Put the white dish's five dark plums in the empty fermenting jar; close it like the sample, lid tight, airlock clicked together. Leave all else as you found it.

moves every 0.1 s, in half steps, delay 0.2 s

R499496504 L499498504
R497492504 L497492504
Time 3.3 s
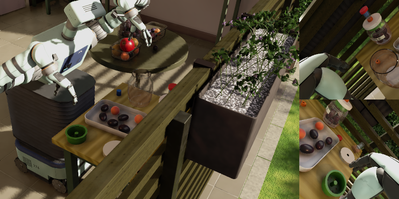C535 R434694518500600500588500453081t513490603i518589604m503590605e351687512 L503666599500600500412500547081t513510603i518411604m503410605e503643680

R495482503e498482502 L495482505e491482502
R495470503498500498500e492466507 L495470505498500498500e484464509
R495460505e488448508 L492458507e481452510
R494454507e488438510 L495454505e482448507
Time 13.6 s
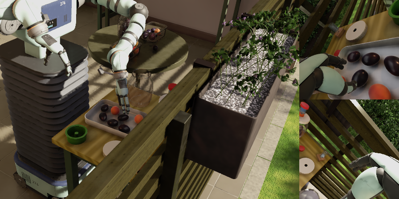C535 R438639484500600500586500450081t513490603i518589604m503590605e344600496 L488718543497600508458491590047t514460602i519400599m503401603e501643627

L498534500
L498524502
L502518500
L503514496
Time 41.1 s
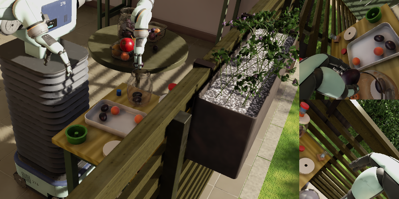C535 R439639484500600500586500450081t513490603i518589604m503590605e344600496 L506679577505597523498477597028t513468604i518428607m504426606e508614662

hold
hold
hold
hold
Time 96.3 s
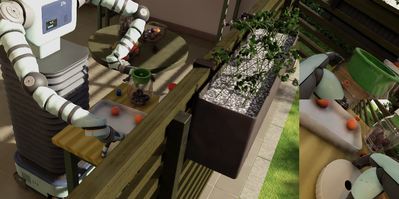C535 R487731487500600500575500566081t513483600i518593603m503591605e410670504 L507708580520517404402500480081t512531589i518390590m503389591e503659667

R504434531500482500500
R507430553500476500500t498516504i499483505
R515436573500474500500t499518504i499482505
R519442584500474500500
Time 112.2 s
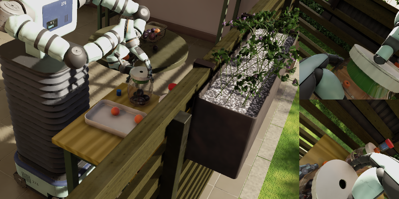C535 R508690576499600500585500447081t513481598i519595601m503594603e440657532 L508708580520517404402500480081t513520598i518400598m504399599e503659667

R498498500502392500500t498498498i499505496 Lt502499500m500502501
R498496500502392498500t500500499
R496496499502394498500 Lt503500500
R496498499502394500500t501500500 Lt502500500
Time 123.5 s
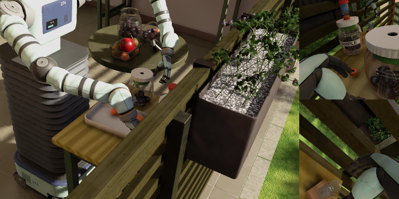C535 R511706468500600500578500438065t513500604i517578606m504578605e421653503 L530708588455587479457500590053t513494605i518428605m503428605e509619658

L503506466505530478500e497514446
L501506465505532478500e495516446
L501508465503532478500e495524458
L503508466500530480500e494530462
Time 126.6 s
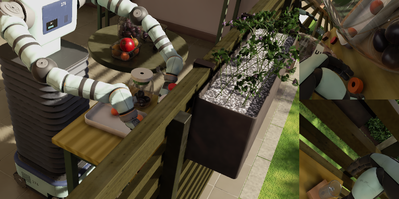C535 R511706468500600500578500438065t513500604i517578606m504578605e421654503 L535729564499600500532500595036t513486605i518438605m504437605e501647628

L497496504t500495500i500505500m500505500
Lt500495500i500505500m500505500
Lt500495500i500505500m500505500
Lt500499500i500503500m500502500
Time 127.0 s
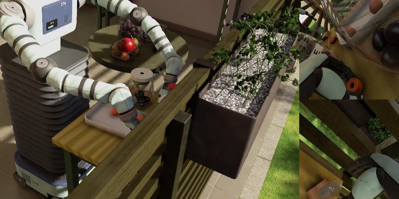C535 R511706468500600500578500438065t513500604i517578606m504578605e421654503 L535729564499600500532500595025t513481605i518444605m504443605e501647628

Lt500493498i500503499m500501499
L497492504t501486496i499507497m500503498
L497476504500502498500t502481494i499510496m500505498
L495456503t501483495m500506498
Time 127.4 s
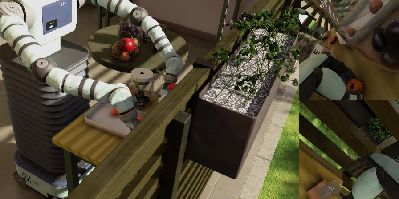C535 R511706468500600500578500438065t513500604i517578606m504578605e421654503 L535729564499600500532500595022t513480605i518446605m504444605e501646628

L493434503500506500500t501486496i500509497
L495418503500512502500t500488497i500508498
L493408505500514502500t501486497
L491400506500516500500t501484496i499510497m501507498
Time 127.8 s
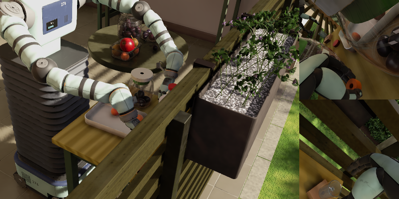C535 R511706468500600500578500438065t513500604i517578606m504578605e421654503 L535718564500600500535500594020t513478604i518447605m503444605e504634631

L486396507500518500500t501483495
L483396511500518500500
L475400513502518500500
L464406517502518502500e489430514
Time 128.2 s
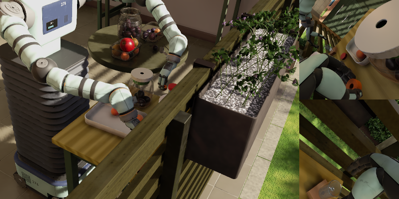C535 R511706468500600500578500438065t513500604i517578606m504578605e421654503 L534697565500600499547500589020t513478604i518447605m504444605e505617635

L446422523500518502500
L430442532500520500500
L418472538502520502500
L418498538502518502500
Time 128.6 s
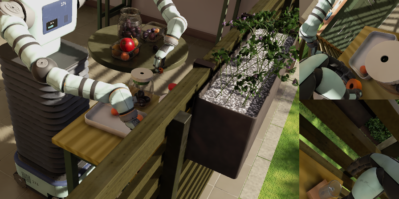C535 R511706468500600500578500438065t513500604i517578606m504578605e421653503 L524679569500600499558500581020t513478604i518447605m504444605e502601642

L441522527500514502500
L467534513500512502500
L485524505
hold
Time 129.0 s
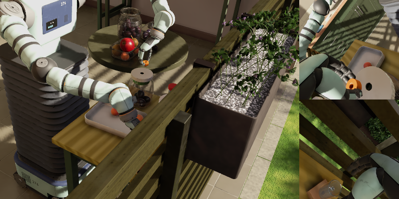C535 R511705468500600500578500438065t513500604i517578606m504578605e421653503 L510680575500600499567500574020t513478604i518447605m504444605e502598647

hold
L497498504
hold
hold
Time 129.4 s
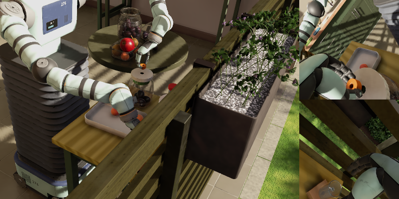C535 R511706468500600500578500438065t513500604i517578606m504578605e421653503 L509682575499600500569501573020t513478604i518447605m504444605e503599647

hold
L500498500
hold
hold
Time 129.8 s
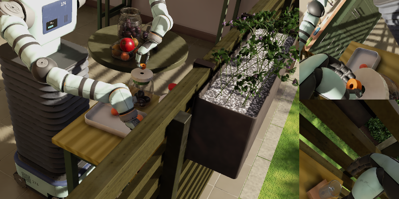C535 R511706468500600500578500438065t513500604i517578606m504578605e421653503 L509683575499600500569501573020t513478604i518447605m504444605e503599647

hold
L496508501500500498500
L494518499
L495518497500500498500
L496514499
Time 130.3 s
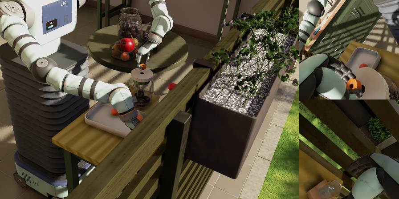C535 R511706468500600500578500438065t513500604i517578606m504578605e421653503 L509684575500600500569500573020t513478604i518447605m504444605e503600646

L498512502
L498508502
L498502502
hold
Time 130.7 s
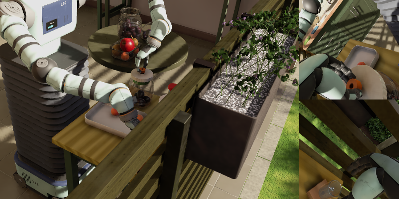C535 R511706468500600500578500438065t513500604i517578606m504578605e421653503 L509688575501600500569500573020t513478604i518447605m504444605e503602645

hold
L500500502
L500498500m500508497
L500498502
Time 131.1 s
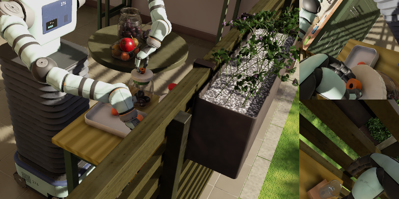C535 R511706468500600500578500438065t513500604i517578606m504578605e421653503 L509688575501600500569499573020t513478604i518447605m504444605e503602645

L499498504
L499498506t500484496
L497500505
L495500503
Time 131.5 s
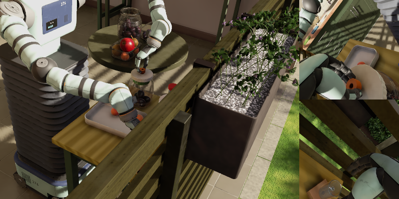C535 R511706468500600500578500438065t513500604i517578606m504578605e421653503 L509688575501600500569499573019t513478604i518447605m503444605e503602645

L496498501
L496498499
hold
L498500500
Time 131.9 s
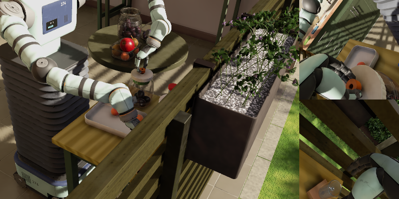C535 R511706468500600500578500438065t513500604i517578606m504578605e421653503 L508688575501600500569499573020t512478605i517447605m503445605e503602645

L500500498
L500498500
L502500502
L499500504
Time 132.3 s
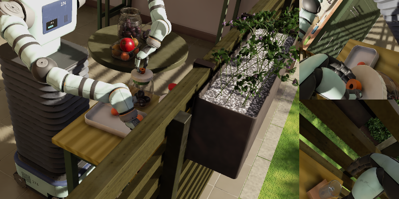C535 R511706468500600500578500438065t513500604i517578606m504578605e421653503 L509688574501600500569499573020t512478605i517447605m503445605e503602645

L497502504
hold
hold
L497494504
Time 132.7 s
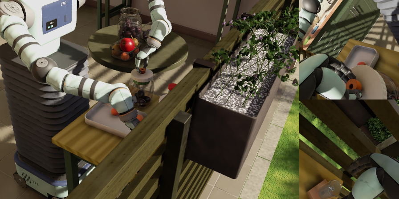C535 R511706468500600500578500438065t513500604i517578606m504578605e421653503 L509688575501600500569499573019t512478605i517447605m503445605e503602645

L496488501
L496492501
L498500502
L498504502
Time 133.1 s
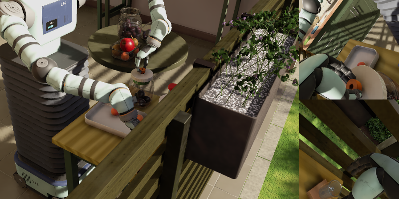C535 R511706468500600500578500438065t513500604i517578606m504578605e421653503 L508687575501600500569499573020t512478605i517447605m503445605e503601645

L498506502
hold
Lt502483494i500508497
hold
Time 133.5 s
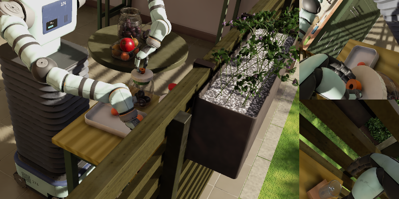C535 R511706468500600500578500438065t513500604i517578606m504578605e421653503 L508688575501600500569500573019t512478605i517448605m503445605e503602645

hold
L497494504
L497488504
hold
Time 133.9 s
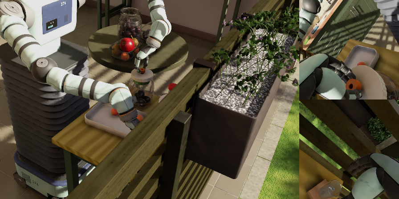C535 R511706468500600500578500438065t513500604i517578606m504578605e421653503 L508688575501600500569500573019t512478604i518448604m503445605e503602645

L497500504
L497506504
L500506502
hold
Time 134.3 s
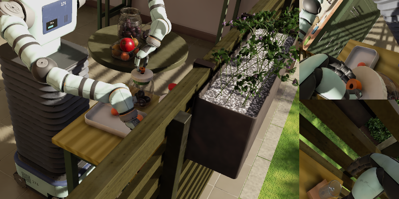C535 R511706468500600500578500438065t513500604i517578606m504578605e421653503 L508688575501600500569499573019t513478604i518447604m503445605e503602645

hold
L500494502
L500488502
L500492502
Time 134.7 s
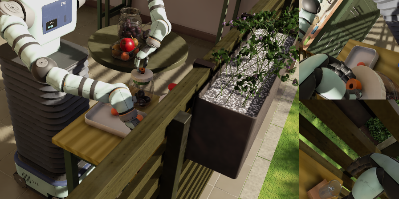C535 R511706468500600500578500438065t513500604i517578606m504578605e421653503 L508688575501600500569500573019t513478604i518447604m503445605e503602645

L498500502
L498504502
L498504502
L498502502
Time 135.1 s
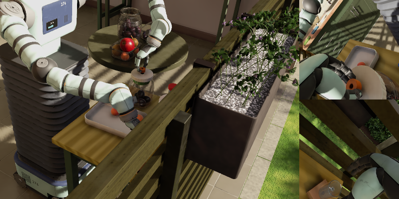C535 R511706468500600500578500438065t513500604i517578606m504578605e421653503 L508688575501600500569499573019t513478604i518447604m503445605e503602645

hold
hold
L498494502
L498488502
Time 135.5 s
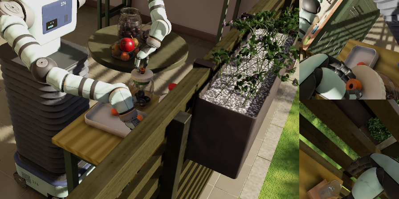C535 R511706468500600500578500438065t513500604i517578606m504578605e421653503 L508688575501600500569500573019t513478604i518447604m503445605e503602645

hold
L497500504
L497506504
L498506502
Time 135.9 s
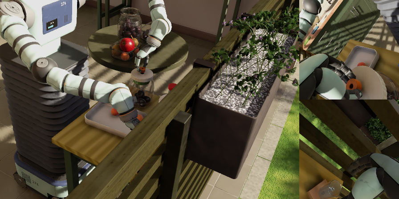C535 R511706468500600500578500438065t513500604i517578606m504578605e421653503 L508687575501600500569499573019t513478604i518447604m503445605e503601645

hold
hold
L498494502
L498486502
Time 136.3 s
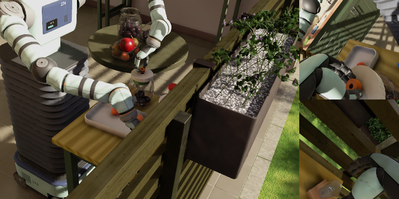C535 R511706468500600500578500438065t513500604i517578606m504578605e421653503 L508688575501600500569500573019t513478604i518447604m503445605e503602645

L500482502
L498480502
L498486502
hold
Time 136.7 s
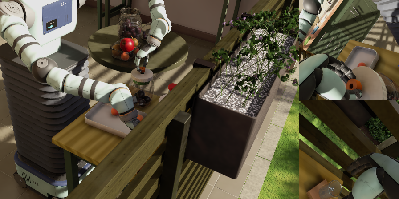C535 R511706468500600500578500438065t513500604i517578606m504578605e421653503 L508686575501600500569499573019t513478604i518447604m503445605e503600646

hold
hold
L498500500496500497500t501484496i499508498m501508496
L498504500495500497500
